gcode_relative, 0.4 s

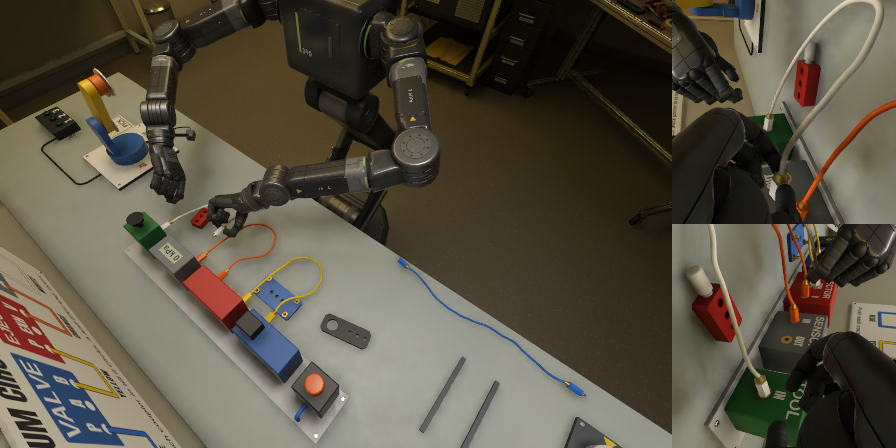R 614 -94 92, 74 1 -67, -1 100 0, 16, tips 17 25 107, 17 68 108, 6 43 74, -10 40 65, -22 40 59. L 582 102 79, 71 -2 -70, 3 100 0, 2, tips 17 -35 106, 18 -60 108, 6 -45 63, -10 -44 56, -22 -42 50. Base. Camera 757 630 796, -44 -37 -82, -63 77 -1

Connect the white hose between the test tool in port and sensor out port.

T1 G91 G1 X-38.8 Y-48.4 Z10.3 A0.1 B1.9 C-0.6 S16.0
T1 M100 (little) 0.8 -0.9 0.5
T2 G91 G1 X34.2 Y-42.9 Z-28.1 A-0.3 B-0.5 C-1.2 S0.0
T2 M100 (thumb) 1.0 -6.1 -4.1
T2 M100 (index) 2.1 5.9 -4.8
T2 M100 (little) -0.5 1.0 1.0
